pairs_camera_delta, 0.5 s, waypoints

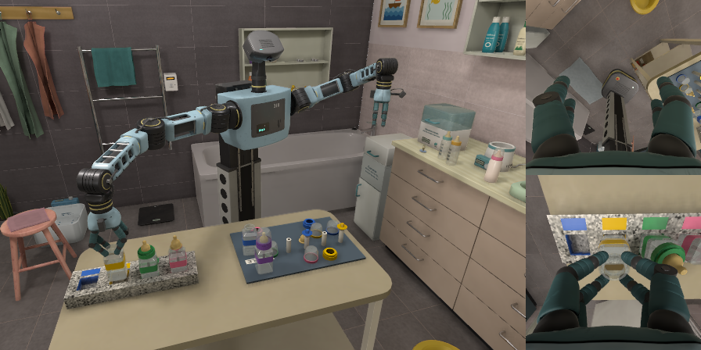R -447 215 973, 0 91 42, 96 -12 24, 15, tips 19 -14 131, 19 18 130, -19 16 131, -19 -14 130. L 505 -243 1434, 0 91 42, -30 40 -86, 112, tips 19 66 131, 19 -66 131, -19 -66 131, -19 66 131. Base. Camera 757, 0 -91 -42

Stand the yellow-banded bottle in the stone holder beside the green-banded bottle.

R: position x=+1 y=+29 z=+13 rotation rx=-0.6 ry=+0.6 rz=+0.0 grip=-15 thumb thumb_x=-1 thumb_y=+7 thumb_z=-2 index index_x=+0 index_y=-9 index_z=-3 middle middle_x=+0 middle_y=-13 middle_z=-5 ring ring_x=+0 ring_y=+11 ring_z=-4 | L: position x=+0 y=+0 z=+0 | base forward=+0 left=+0 turn_left=+0.0
